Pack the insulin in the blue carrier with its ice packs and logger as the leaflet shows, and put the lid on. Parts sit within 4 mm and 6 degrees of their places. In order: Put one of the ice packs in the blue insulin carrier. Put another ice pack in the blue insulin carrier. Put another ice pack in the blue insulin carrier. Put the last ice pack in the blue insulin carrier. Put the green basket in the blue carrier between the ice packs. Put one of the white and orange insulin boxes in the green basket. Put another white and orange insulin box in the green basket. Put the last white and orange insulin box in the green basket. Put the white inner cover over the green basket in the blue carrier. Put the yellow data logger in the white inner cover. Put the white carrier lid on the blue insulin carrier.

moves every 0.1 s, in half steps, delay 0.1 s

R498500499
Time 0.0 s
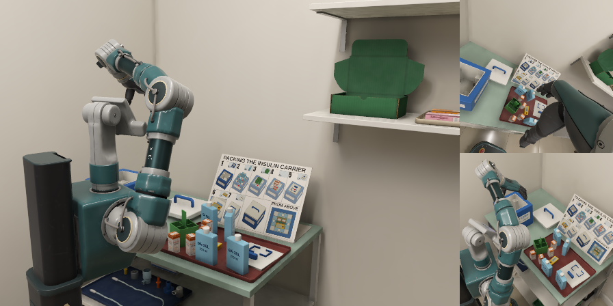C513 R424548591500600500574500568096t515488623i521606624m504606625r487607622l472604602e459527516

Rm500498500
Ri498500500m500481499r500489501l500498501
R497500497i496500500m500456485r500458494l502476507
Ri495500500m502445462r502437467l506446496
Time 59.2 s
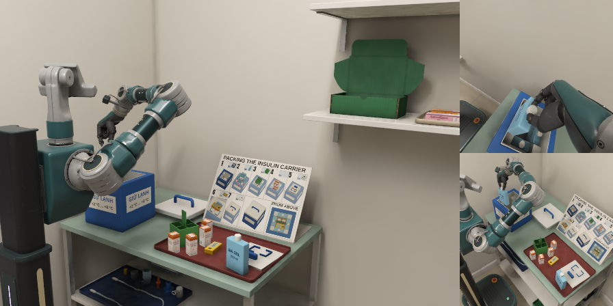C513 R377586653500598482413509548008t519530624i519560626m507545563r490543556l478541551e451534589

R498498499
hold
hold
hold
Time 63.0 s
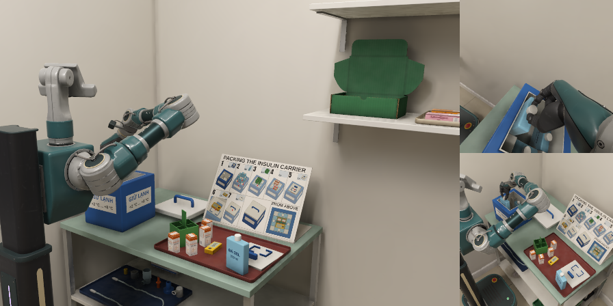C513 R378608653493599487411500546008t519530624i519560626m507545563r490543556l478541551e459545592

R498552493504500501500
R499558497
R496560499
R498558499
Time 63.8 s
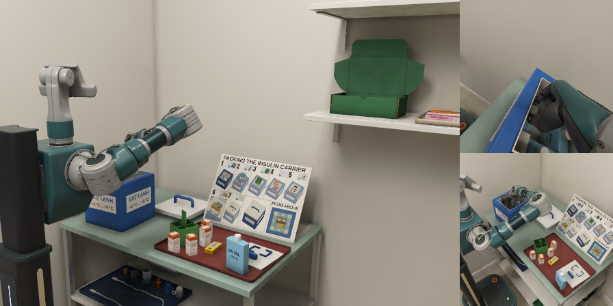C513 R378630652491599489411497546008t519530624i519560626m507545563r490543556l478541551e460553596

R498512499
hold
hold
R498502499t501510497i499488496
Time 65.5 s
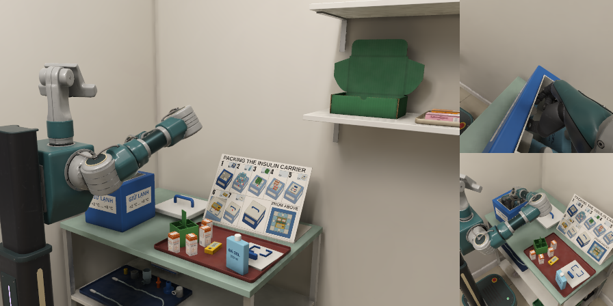C513 R378631652491599490411497546023t513519624i515570625m506544573r490541564l478540558e460554596

R496402499t502505500m500500501
R496396499t501503500
R498406499e503476480
R498424499e501484485
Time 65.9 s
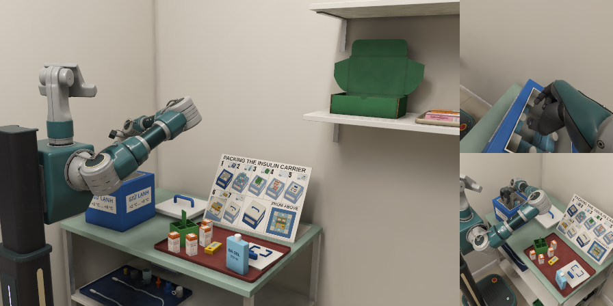C513 R378612652491599490411497546018t515524624i515570625m506543574r490541565l478539559e460545591

R498446499e499488491
R498462499e497488495
R496478499e499494497
R496488499e498498499
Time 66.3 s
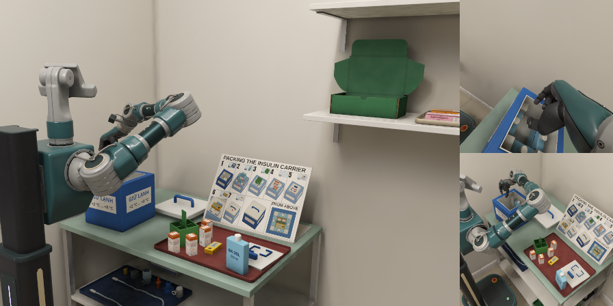C513 R378599652491599490411497546018t515524624i515570625m506543574r490541565l478539559e460542589

R496492501e498500499
Re499500502
hold
hold
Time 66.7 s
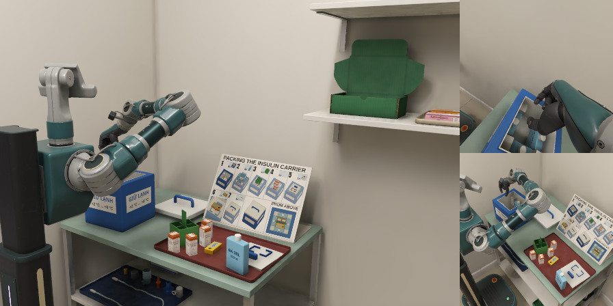C513 R378597652491599490411497546018t515524624i515570625m506543574r490541565l478539559e459541588

hold
hold
hold
R496500499499500502500
R496498499
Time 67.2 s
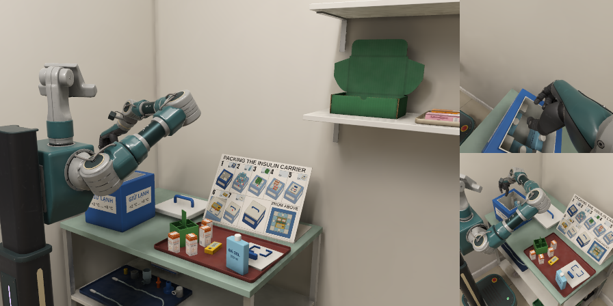C513 R378598652491599490411497546018t515524624i515570625m506543574r490541565l478539559e459541588

R494494498501498504500e503502497
R492490497501498509500e504500495
R491488497503500511500e508502494
R488484498503500516500e511504493
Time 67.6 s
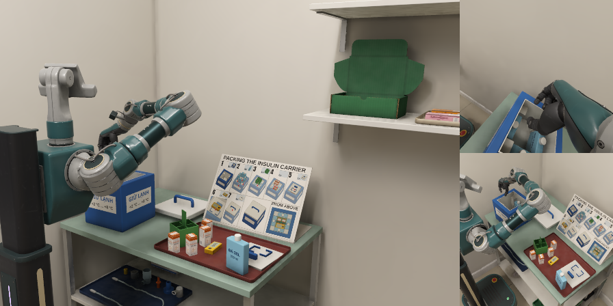C513 R377596652487599490411493546018t515524624i515570625m506543574r490541565l478539559e460541588

R488482498504500518500e511506493
R487478500504500520500e511506491
R487474502505500523500e514506490
R489470503506502525500e515506488
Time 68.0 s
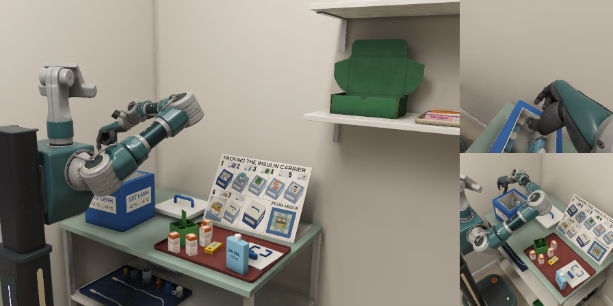C513 R374592652473596493413479545018t515524624i515570625m506543574r490541565l478539559e462542586

R490466505508506526500e517508487
R493462508508508528500e518508485
R497458514509510530500e520510484
R503458518511514531500e521510482
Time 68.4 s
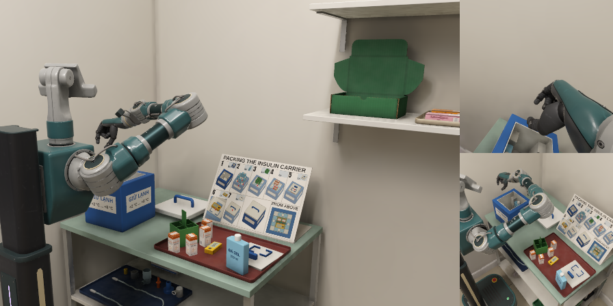C513 R372584654455589499421461547018t515524624i515570625m506543574r490541565l478539559e465542583

R509456522511518529500e522510480
R516456527509522528500e522510478
R526458530509526528500e523512476
R535464533508530526500e523512474
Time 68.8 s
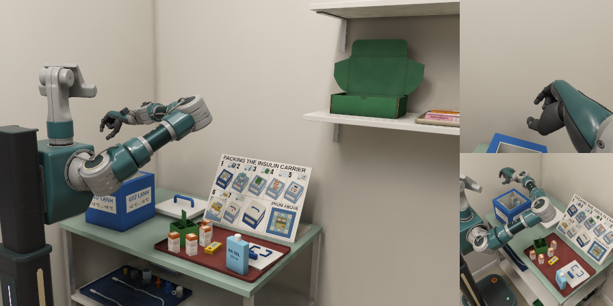C513 R374576659440579511436444552018t515524624i515570625m506543574r490541565l478539559e469544578

R545470536505532523500e523512474
R553476537504536520500e524514472
R562486535501538517500e525514470
R571496532496540513500e523514468
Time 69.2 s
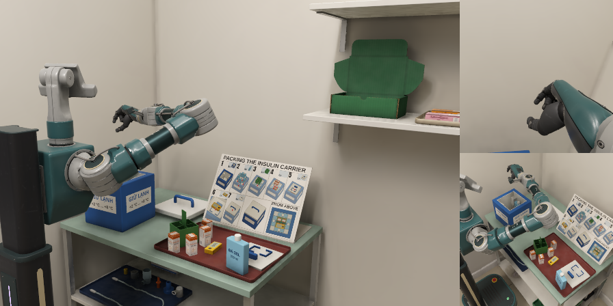C513 R385568668432566532463431563018t515524624i515570625m506543574r490541565l478539559e474546573

R578508526491542509500e524516466
R584524520485542506500
R592536510480540502500e526520460
R600548498478536497500e528526454
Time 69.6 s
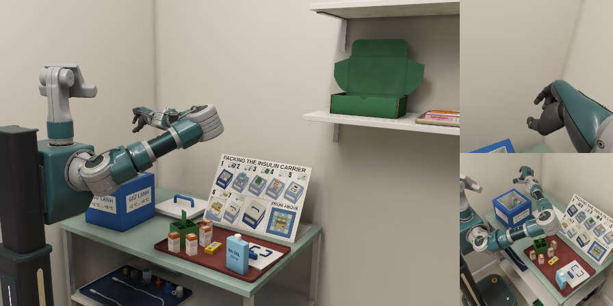C513 R403571674440565546488435575018t515524624i515570625m506543574r490541565l478539559e479549566

R607560483478532490500e531532445
R611568470477524486500e531540439
R613568460480518483500e531548432
R611566451486512478500e529552427
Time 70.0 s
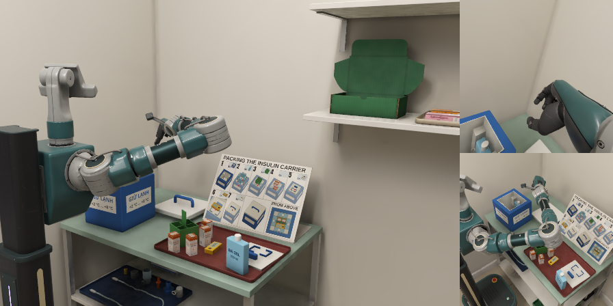C513 R427584669454576546501449586018t515524624i515570625m506543574r490541565l478539559e485556554

R609564444490506473500e524554422
R608562437492502472500e519558418
R608562431495500471500
R605560425497498472500
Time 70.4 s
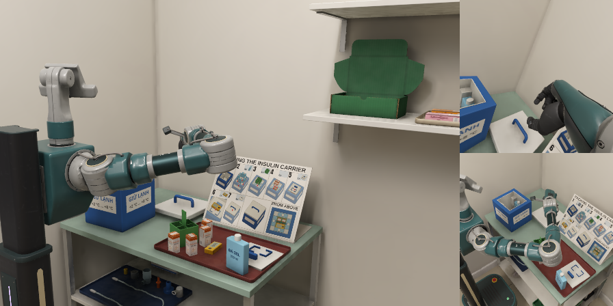C513 R449596659468585543498454589018t515524624i515570625m506543574r490541565l478539559e490567538

R601560420495496471500
R594558413496494469500
R586556407496492469500
R579554402495492471500
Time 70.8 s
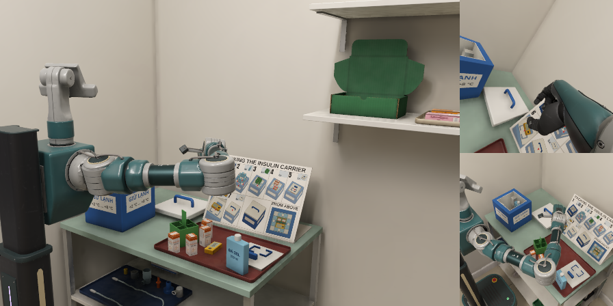C513 R474611639488591540485459590018t515524624i515570625m506543574r490541565l478539559e490577520

R572550400492490472500
R563546399492488472500
R555540398494486473500
R549534398496486473500
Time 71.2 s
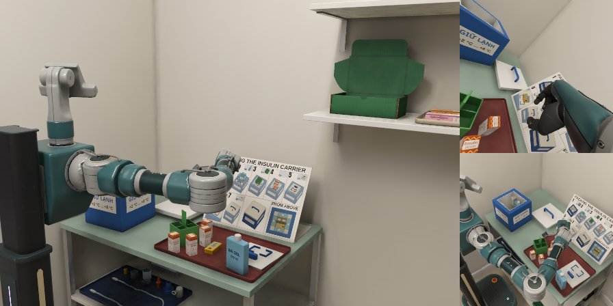C513 R489621618503593536471467590018t515524624i515570625m506543574r490541565l478539559e484583502

R542530400496486473500
R535524402496486475500
R529520406496486475500
R526514410497486478500
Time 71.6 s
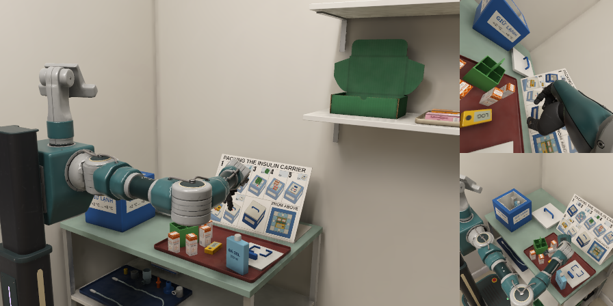C513 R498627597517592535457475587018t515524624i515570625m506543574r490541565l478539559e475585486

R520508416497486478500
R516504421497486478500
R512502426496486480500
R510500432497488482500
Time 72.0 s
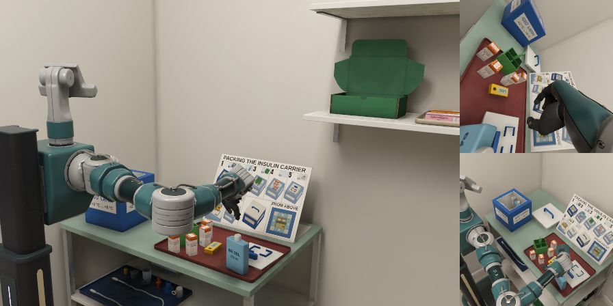C513 R503629580528589535445485582018t515524624i515570625m506543574r490541565l478539559e466587476

R508496437499488483500
R504494444499490485500
R502494450499490485500
R501494458498490487500
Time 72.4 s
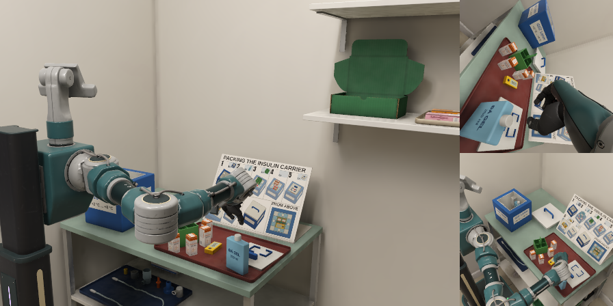C513 R505628567536586537437492578018t515524624i515570625m506543574r490541565l478539559e457588469

R501494465497492489500
R501494471499494491500
R499494477498494493500
R499494483500496494500
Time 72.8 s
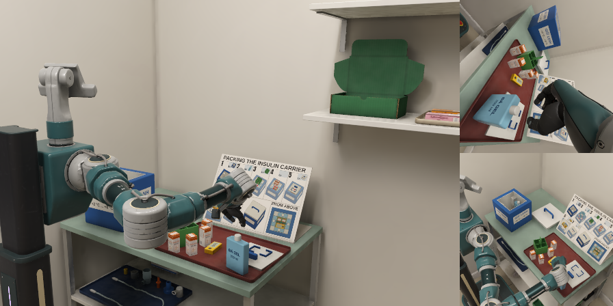C513 R506627560540583539433497574018t515524624i515570625m506543574r490541565l478539559e452589465

R498496487499498496500
hold
hold
hold
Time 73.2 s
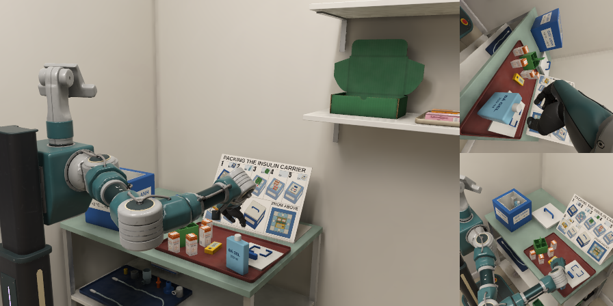C513 R506626557542582539432500573018t515524624i515570625m506543574r490541565l478539559e450590464

hold
hold
R499500502
R499500504
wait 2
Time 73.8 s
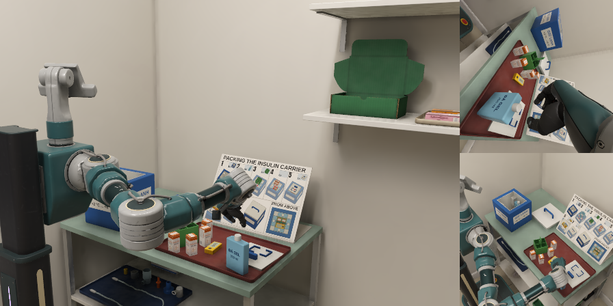C513 R506626558542582539432500573018t515524624i515570625m506543574r490541565l478539559e450590464

R497502501t500499500i500501500
R497514501501498498500t500498500i500502500
R497528501
R497538501
R497542501
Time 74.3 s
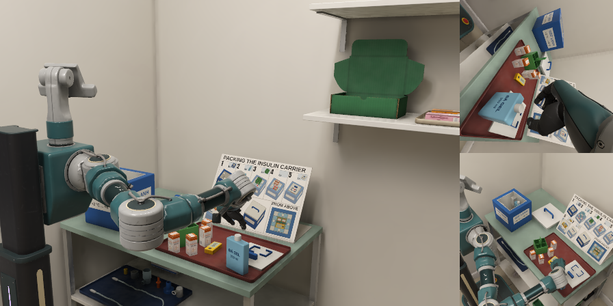C513 R506629558542582540431500572020t515522624i515571625m506543574r490541565l478539559e450590464

R498538499
R498530499
R497518501
hold
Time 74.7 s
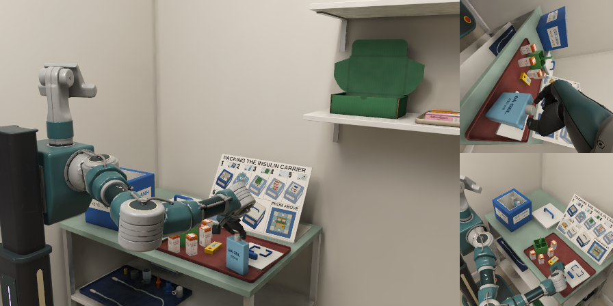C513 R506637558542582540431500572021t515522624i515572625m506543574r490541565l478539559e450590464

hold
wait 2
Rt500503500i500497500
Rt500505500i500495500
hold
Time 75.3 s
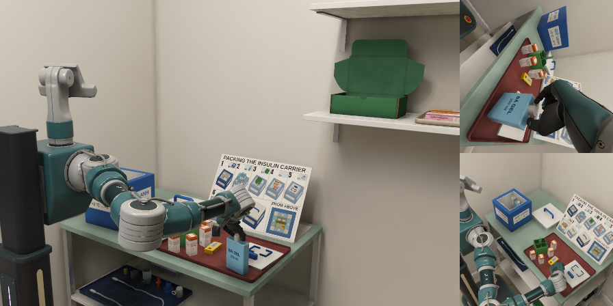C513 R506638558542582540431500572019t515523624i515571625m506543574r490541565l478539559e450591464

Rt500504500i500495500
Rt500504500i500495500
Rt500504500i500495500
Rt500504500i500495500
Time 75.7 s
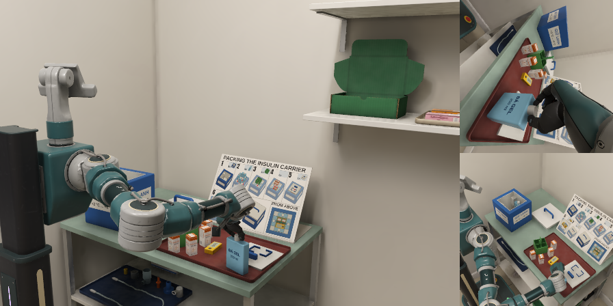C513 R506638558542582540431500572011t515528624i516564626m506543574r490541565l478539559e450591464

Rt500499500i500495500
Rt500504499i500496499
Rt501512497i502489496m500500498r500500498l501500499
Rt502520494i503483493m500500497r500500497l501500497
Rt502521493i503482493m500500497
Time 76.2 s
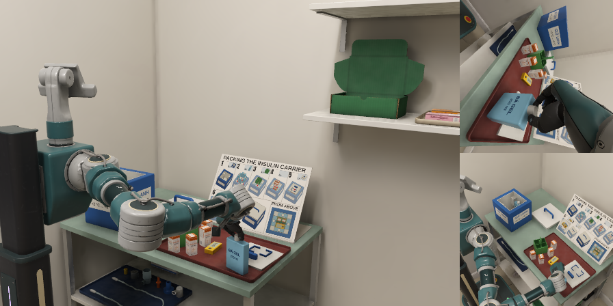C513 R506638558542582540431500572008t515530624i516561625m506544573r490541564l479539559e450591464

R497496501i503481493m500500497r500500497
R494486504500498500500m500500497r500500497l500500498
R489472509500496500500m500500497l500500498
R477456520500490500500m500500497r500500497l500501498
